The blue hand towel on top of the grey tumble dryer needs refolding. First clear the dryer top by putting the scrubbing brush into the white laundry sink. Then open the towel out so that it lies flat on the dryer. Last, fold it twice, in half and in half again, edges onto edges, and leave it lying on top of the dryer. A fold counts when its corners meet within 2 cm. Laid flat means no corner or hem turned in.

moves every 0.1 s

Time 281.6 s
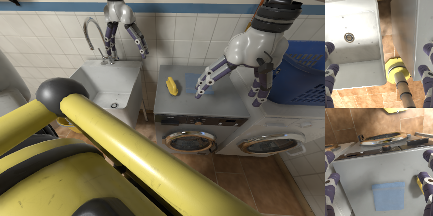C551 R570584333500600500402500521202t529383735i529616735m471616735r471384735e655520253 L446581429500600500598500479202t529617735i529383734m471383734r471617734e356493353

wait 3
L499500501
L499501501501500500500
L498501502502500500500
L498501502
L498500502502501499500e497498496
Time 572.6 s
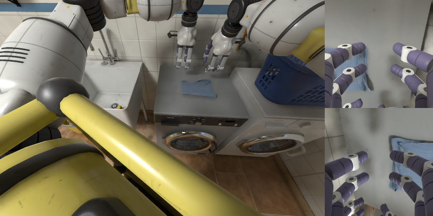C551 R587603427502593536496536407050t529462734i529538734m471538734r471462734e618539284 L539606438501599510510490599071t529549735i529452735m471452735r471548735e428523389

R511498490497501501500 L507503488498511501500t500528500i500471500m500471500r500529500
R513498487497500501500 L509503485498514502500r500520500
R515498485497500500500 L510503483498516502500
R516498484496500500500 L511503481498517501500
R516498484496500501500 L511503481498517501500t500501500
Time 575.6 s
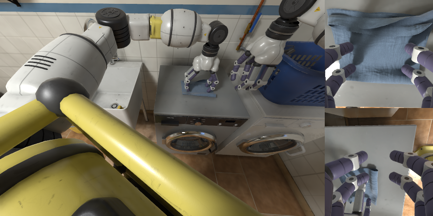C551 R616600374501600506493506400050t529462734i529538734m471538734r471462734e654533259 L567633401500600500600500494119t529573735i529428735m471427735r471573735e450541390

hold
R500500500
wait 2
L500500500
L500502500
L500504500
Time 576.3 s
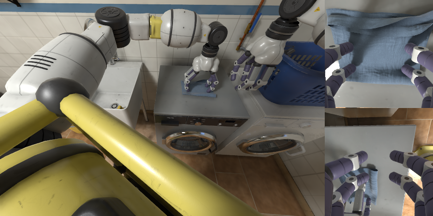C551 R616601374500600505493505400050t529462734i529538734m471538734r471462734e654533259 L567633401500600500600500494119t529573735i529428735m471427735r471573735e450540389

L500505500
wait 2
L500504500
hold
R500500500 L499503498i500499500
L499504495
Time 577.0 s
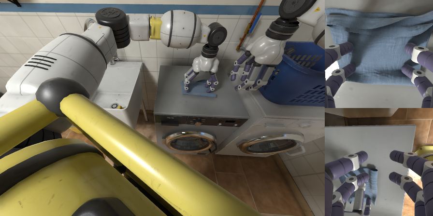C551 R616601374500600505493505400050t529462734i529538734m471538734r471462734e654533259 L567634401500600500600500494119t529573735i529428735m471427734r471573734e450541390

L499504490
L499504485
L499504483
L499504484
L499504483t500501499
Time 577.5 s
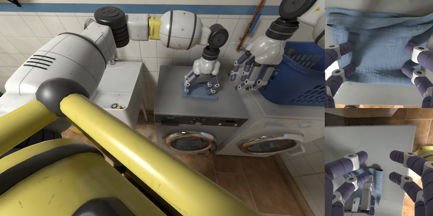C551 R616601374500600505493505400050t529462734i529538734m471538734r471462734e654533259 L567634395500600501600500495120t529573735i529427735m471427734r471573734e449540390

L499504483
L498504483
L498504483t500499501
L499504483t500499501m500501501
L499504483
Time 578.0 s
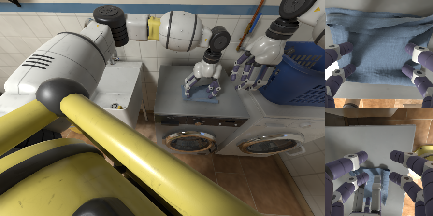C551 R616601374500600505493505400050t529462734i529538734m471538734r471462734e654534259 L566634387500600501600500495120t529573735i529427735m471427734r471573734e449539390

L499504483
L498504483
L498504483m500501500
L499504484
L499504489
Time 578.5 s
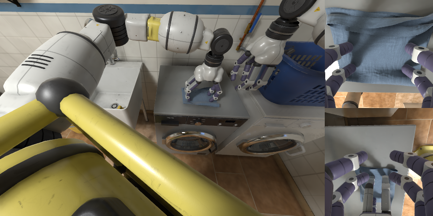C551 R616601374500600505493505400050t529462734i529538734m471538734r471462734e654533259 L566634379500600501600500495120t529573735i529427735m471428735r471573734e449538390

L499504492
hold
Lt500500499
hold
Lm500499500
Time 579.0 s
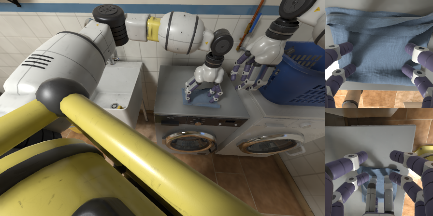C551 R616601374500600505493505400050t529462734i529538734m471538734r471462734e654533259 L566634377500600500600500494120t529573734i529427735m471428735r471573734e449538389

hold
Lt500500501
Rt500493500i500506500m500506500r500494500 L500501499t500487501i500512500m500512500r500488500
L500496498
L500486499t500488500i500512500m500512500r500488500
L499475500t500488500i500512500m500512500r500488500
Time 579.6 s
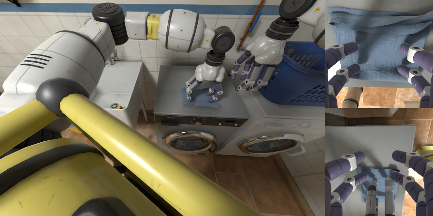C551 R616601374500600505493505400062t529456734i529544734m471544734r471456734e654533259 L566630376500600500600500494095t529560735i529439735m471439735r471561734e448537389

R498500501 L497470501500498500500t500488500i500512500m500512500r500488500
R496502503499500500500 L494472503500494500500t500488500i500512500m500512500r500488500
R494504506 L490480505499490500500t500494500i500512500m500512500r500488500
R493505508 L487489506499487501500t500494500i500505500m500505500r500495500
R492505508 L486496506500485501500i500505500m500505500r500495500
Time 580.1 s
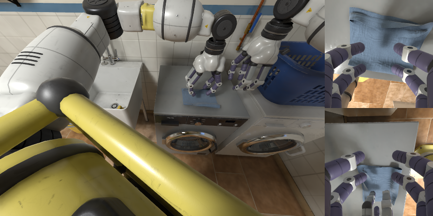C551 R613602376500600504493504400063t529455734i529544734m471544734r471456734e651534262 L561618378500600500599500511065t529545735i529454735m471455735r471546735e444531389

R492505507 L486498506500485500500t500494499i500507499m500507499r500494499
R492505508500500500500 L485498506500485500500t500486496i500520495m500520495r500480495e484495501
R492505508 L486497506499486501500t500499500i500501500m500501500r500499500e487494500
R492506508499500500500 L486497506499485501500t500504501e487494500
R493505508 L486497506500485501500
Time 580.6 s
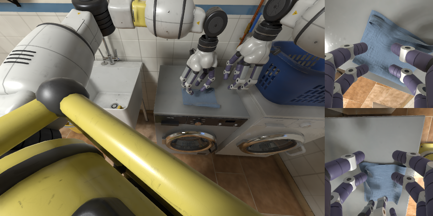C551 R609605381500600503493503400063t529455734i529544734m471544734r471456734e646535267 L553617382500600500592500540056t529541734i529460734m471460734r471541734e435529389

R491505508 L485497507500486500500
R492505508 L486497507500486500500
R492505508500500499500 L486497506499485500500
R492505508 L486497506499485501500m500499500
R492505508500500500500 L485497506500485501500
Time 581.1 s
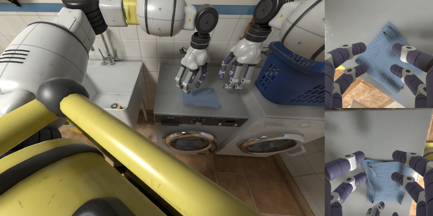C551 R604608385500600502493502400063t529455734i529544734m471544734r471456734e640537271 L545615385501600500577500564059t529543735i529458735m471458734r471543734e428527390

R492504508 L486497506500486501500
R492504508500500500500 L486497506500486500500
R491505508 L486497506500486500500
R491506508 L485497506500485501500
R492505508500500500500 L486497506499485501500
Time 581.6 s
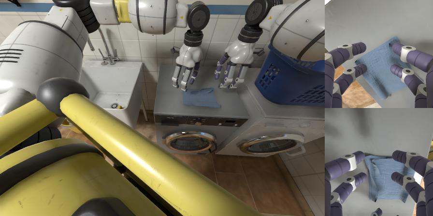C551 R600610389500600501493501400063t529455734i529544734m471544734r471456734e634538275 L537614389501600500555499583059t529543735i529458735m471457734r471543734e420526390

R493505508499500500500 L486497506499485500500e487495498
R492505508 L486497507500486500500
R491505508 L485497507500486500500
R491504508 L486497506500486501500
R492505508500500499500 L486497506500486501500
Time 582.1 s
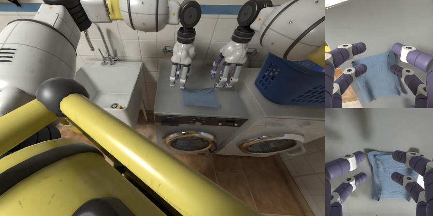C551 R595613393499600500493500400063t529455734i529544734m471544734r471456734e627540280 L530612392501600500530500595059t529543735i529458735m471457734r471543734e412524389

R493505507 L488497505500487500500
R494504506 L489498504500489500500
R496502504 L492499503500493501500
R499501502500500500500 L497499502500496501500
hold
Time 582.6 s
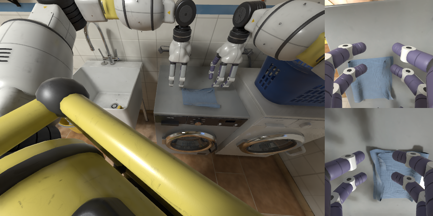C551 R593614396500600499493499400063t529455734i529544734m471544734r471456734e622541283 L525611394501600500515500599059t529543735i529458735m471457734r471543734e407523388

L500500500
hold
hold
R502504501t500504500i500496500m500496500r500504500
R506510502
R510516502t500504500i500496500m500496500r500504500
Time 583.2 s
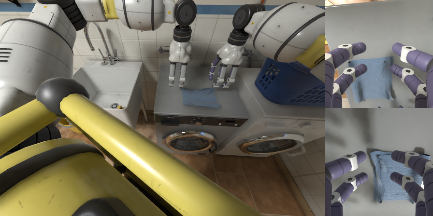C551 R595617396500600499493499400056t529459734i529541734m471541734r471459734e623542283 L525611394500600500515500599059t529543735i529458735m471457734r471543734e407523388

R513520502501499500500t500504500i500496500m500496500r500504500
R511521502i500496499m500496499r500504499
R508519502t500510497i500485496m500485496r500515496 L500500500
R504515502t500503499i500495499m500495499r500505499
R501514501t500509498i500488497m500488497r500512497
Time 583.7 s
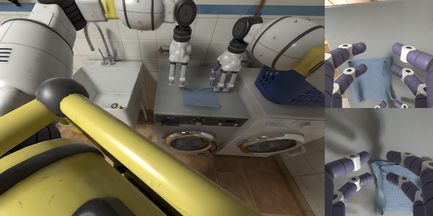C551 R599627397500600500494500400038t529467733i529530732m471531732r471469732e625548282 L525611394500600500515500599059t529543735i529458735m471457734r471543734e407523388

R500513501t500495502i500508503m500507503r500493503
R500510501
R500505500t500494502i500509503
hold
hold
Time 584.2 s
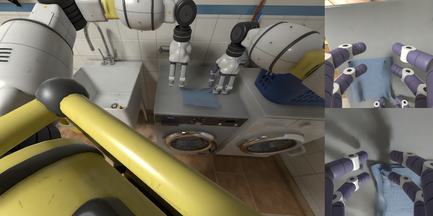C551 R599631397500600500494500400048t529463734i529537735m471537735r471463735e626550282 L525611394500600500515500599059t529543735i529458735m471457734r471543734e407523388

hold
R500502501t500505500i500495500m500495500r500505500
R500503501500501500500
R499503502t500505500i500495500m500495500r500505500
R498502503t500505500i500495500m500495500r500505500
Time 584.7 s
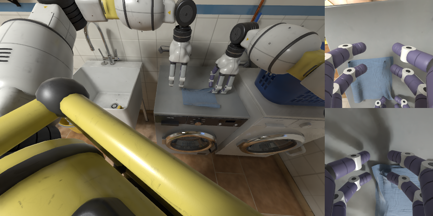C551 R599632398500600500493500400038t529468734i529532735m471532735r471468735e625550283 L525611394500600500515500599059t529543735i529458735m471457734r471543734e407523388

R497502503t500501500i500499500m500499500r500501500
R496502503t500506498i500490497m500490497r500510497
R495502502t500501500i500499500m500499500r500501500
R495502502t500507498i500490497m500490497r500510497
R496502502t500511497i500484495m500484495r500516495
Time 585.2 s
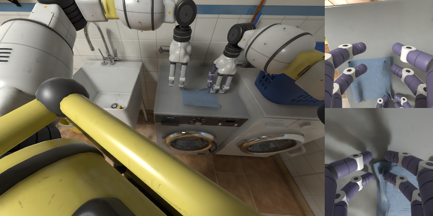C551 R597633399500600500493500400023t529475733i529524733m471524733r471476733e622551284 L525611394500600500515500599059t529543735i529458735m471457734r471543734e407523388

R497502502t500501500i500498500m500498500r500502500
Rt500495502i500507503m500507503r500493503
Ri500512504m500512504r500488504
hold
hold
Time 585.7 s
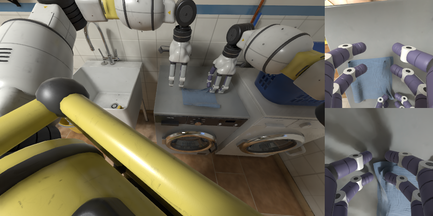C551 R596633400500600500493500400029t529472734i529527734m471527734r471473734e621551284 L525611394500600500515500599059t529543735i529458735m471457734r471543734e407523388

hold
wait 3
R500500499t500504500i500496500m500496500r500504500
R500500498
R500500497t500504500i500496500m500496500r500504500
R499500497t500504500i500496500m500496500r500505500
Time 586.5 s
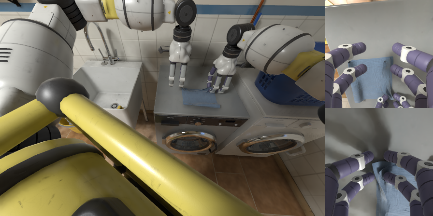C551 R596633399500600500493500400021t529477734i529524734m471523734r471476734e623551284 L525611394500600500515500599059t529543735i529458735m471457734r471543734e407523388

R499501497t500504500i500496500m500496500
R499501497t500504500i500496500m500496500r500504500
R500500497t500504500i500496500m500496500r500505500
R499500497t500504500i500496500m500496500
Rt500504500i500496500m500496500r500505500
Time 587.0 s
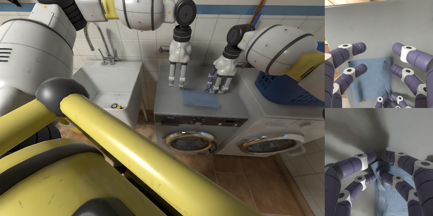C551 R595633397500600500493500400009t529483734i529518734m471517734r471483734e625551283 L525611394500600500515500599059t529543735i529458735m471457734r471543734e407523388

R500501498t500504500i500496500m500496500r500505500
Rt500504500i500496500m500496500r500505500
R500500500t500504500i500496500m500496500r500505500
Rt500504500i500495500m500496500r500506500
R500500500500499500500t500504500i500495500m500495500r500506499
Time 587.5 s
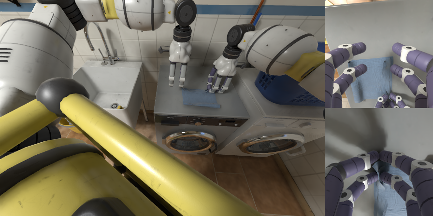C551 R595633397500600500494500400000t529489734i529512735m471515735r471487736e625551283 L525611394500600500515500599059t529543735i529458735m471457734r471543734e407523388

Rt500504500i500495500m500494499r500507499
Rt500505500i500494500m500498499r500502499
Rt500506499i500493499
Rt500505498i500492497m500491497r500509496
R500501500t500513494i500481491m500479492r500521491
Rt500521489i500469483m500468485r500533484
Rt500526486i500462479m500461480r500540479
Ri500462479
Rm500461480r500540479
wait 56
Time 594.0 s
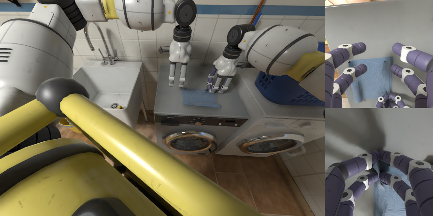C551 R595633397500600500494500400000t529492735i529510735m471513735r471488735e625551283 L525611394500600500515500599059t529543735i529458735m471457734r471543734e407523388

L502504503499499500500t500495500i500505500m500504500r500496500
L504509505499498500500t500490500m500510500r500490500
L507515509500497500500t500495500i500505500m500510500
L508519511500496500500t500495500i500505500m500505500r500495500
L509520512500496500500t500497500i500505500m500503500r500497500e509504502
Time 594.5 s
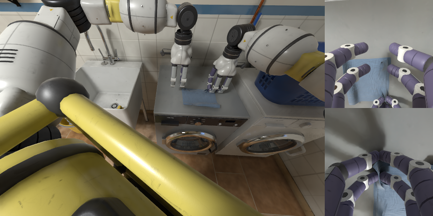C551 R595633397500600500494500400000t529492735i529510735m471513735r471488735e625551283 L528617397500600499511501599047t529535735i529463735m471466734r471534734e411526389

L509520512501496500500t500498499i500502499m500502499e510504502
L507517508501497500500t500493498i500509497m500511497r500489497
L504517505500498499500t500497499i500504499m500503499r500497499
L502516503t500494499i500509498m500507498r500493498
L501514502t500503501i500497502m500494502r500505502
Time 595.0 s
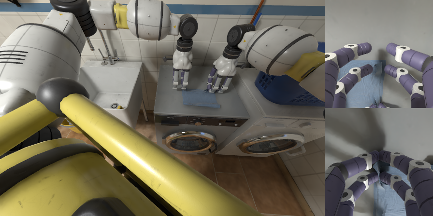C551 R596633397500600500494500400000t529492735i529510735m471513735r471488735e625551283 L531627401500600498506502600032t529529733i529471733m471473733r471527733e415530390

L501512500m500495502r500505502
L500512500500500500500
L500511500t500502501
L500509500
L500505500
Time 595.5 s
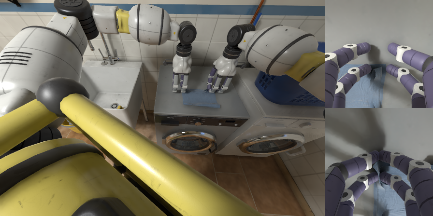C551 R595633397500600500494500400000t529492735i529510735m471513735r471488735e625551283 L531633401500600498506502600039t529533735i529468734m471468734r471532735e415533391

hold
hold
hold
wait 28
L501500501501500500500t500491500i500508500m500508500r500492500
L501500502502500500500t500497499i500504499m500504499r500496499
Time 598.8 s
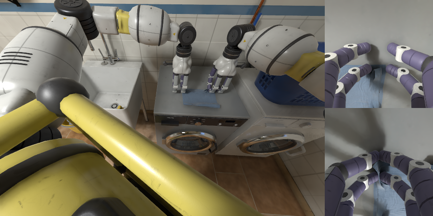C551 R595633397500600500494500400000t529492735i529510735m471513735r471488735e625551283 L532633402500600499506501600031t529528735i529471735m471471735r471529735e415533391

L501500503499500500500t500489496i500515495m500515495r500484495
L500499504495500500500t500495500i500505500m500505500r500495500
L500499506492500500500t500498501i500502501m500502501r500498501
L501499506491500500500t500500502i500499503m500499503r500501503
L502499505491500501500t500498499i500503499m500503499r500497499
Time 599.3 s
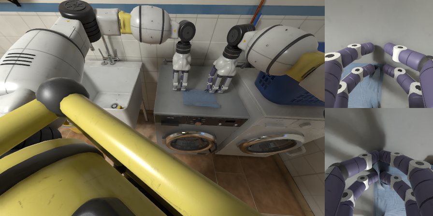C551 R595633397500600500494500400000t529492735i529510735m471513735r471488735e625551283 L532633404500599487506513599020t529523734i529477734m471478734r471522735e417536392

L502499504492500501500t500488496i500517494m500517494r500483494
L502500504494500500500t500497499i500505498m500505498r500495498
L502499503496500500500t500492498i500512496m500512496r500488496
Lt500505503i500491504m500492504r500508504
Li500492504
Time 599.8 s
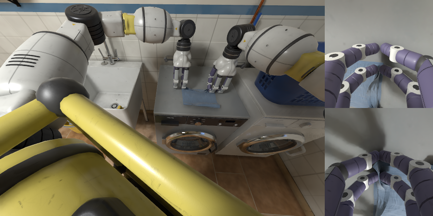C551 R595633397500600500494500400000t529492735i529510735m471513735r471488735e625551283 L533632405499598479506521597005t529517733i529486732m471485733r471515733e420539393

Lm500491504r500509504
Lm500497501r500504501
L500501501r500501500
hold
L500500500
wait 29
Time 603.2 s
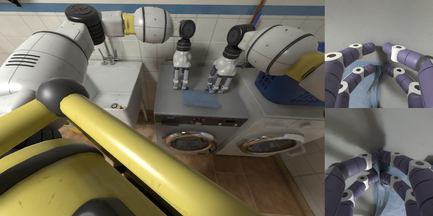C551 R595633397500600500494500400000t529492735i529510735m471513735r471488735e625551283 L533632405499598479506521598015t529520735i529480735m471479735r471521735e420539393

L502501500501500500500
L504501500502500500500
L506501499503499500500
L505501498504499500500
L504501498505500500500e501491498
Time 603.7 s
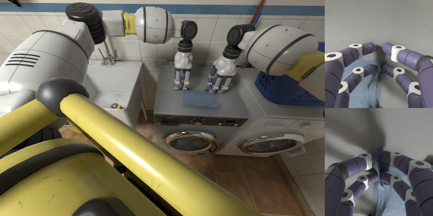C551 R595633397500600500494500400000t529492735i529510735m471513735r471488735e625551283 L535633405499599484505516599015t529520735i529480735m471479735r471521735e421538392

L503500498504500499500
L503499499504500499500
L502501499504500500500
L502501498504500500500
L502500498504500500500
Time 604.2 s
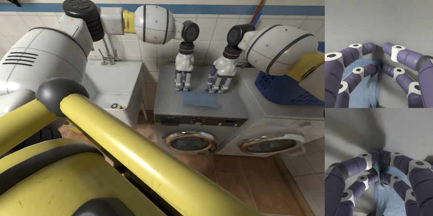C551 R595633397500600500494500400000t529492735i529510735m471513735r471488735e625551283 L536633404499600492505508600015t529520735i529480735m471479735r471521735e421534392

L502500499504500499500
L502500499504501499500
L502500499503501500500
L502500498503500500500
hold
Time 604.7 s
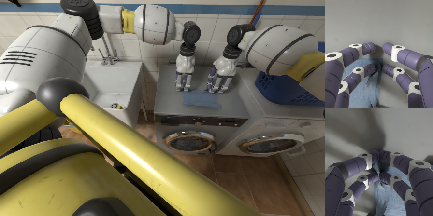C551 R595633397500600500494500400000t529492735i529510735m471513735r471488735e625551283 L537633404500600499506501600015t529520735i529480735m471479735r471521735e421532391

hold
hold
hold
Lt500497500i500503500m500503500r500497500
Lt500495500i500505500m500505500r500494500
L500501499t500495500i500505500m500505500
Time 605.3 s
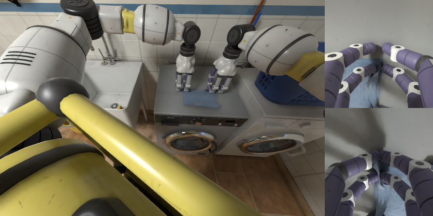C551 R595633397500600500494500400000t529492735i529510735m471513735r471488735e625551283 L537633404500600499506501600010t529518735i529482735m471481735r471519735e421532391

Lt500495500i500505500m500505500r500494500
Lt500495500i500505500m500506500r500494500
L500500500t500495500i500505500m500506500r500494500
Lt500495500i500506500m500506500r500494500
Lt500495500i500506500m500507499r500492499
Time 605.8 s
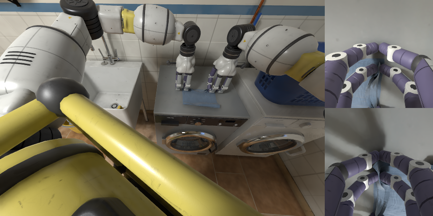C551 R595633397500600500494500400000t529492735i529510735m471513735r471488735e625551283 L537633403500600499506501600000t529511735i529488735m471486736r471513736e421532391

Lt500494499i500507499m500503498r500496498
Lt500495498i500507497m500509496r500491496
Lt500487494i500519491m500521491r500479491
Lt500479489i500531484m500533485r500467484
Lt500473486i500539479m500541479r500459478
Li500538479
Li500538479
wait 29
R500498498 L499498498
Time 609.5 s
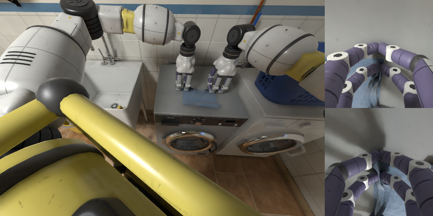C551 R595633397500600500494500400000t529492735i529510735m471513735r471488735e625551283 L537633403500600499506501600000t529508735i529490735m471487736r471512736e421532391

R500494497 L498494497
R500491495499501500500 L498491495501500501500
R500489493 L498489493
R500488491 L498488491
R500487489 L498487490
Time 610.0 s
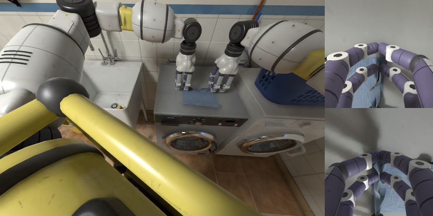C551 R596628394500600500493500400000t529492735i529510735m471513735r471488735e628548281 L536629400500600500506500600000t529508735i529490735m471487736r471512736e419530391

R499487487 L497487489500500500500
R500487486 L497487488
R499488486 L497488487
R500488485 L497488487
R499488484 L498488485
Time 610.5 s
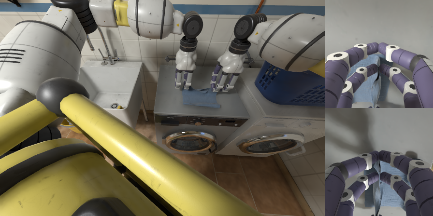C551 R595622386501600500493500400000t529492735i529510735m471513735r471488735e636544276 L534622393500600501506499600000t529508735i529490735m471487736r471512736e417526389

R500488483 L498488484
R499489483 L499489484
R500490483499500501500 L499490484e500490497
R499491486 L499491487
R500493490 L499493490
